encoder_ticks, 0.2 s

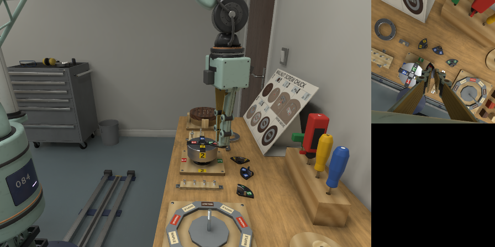R joints 0 37 100 -1 42 -18, 814 -2 127, 1 -1 -100, 31 -95 1, 11. Torso joints 153. Camera 730 -645 432, -4 93 -38, 100 5 0
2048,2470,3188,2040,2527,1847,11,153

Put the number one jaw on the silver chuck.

2032,2453,3219,2043,2517,1639,0,153
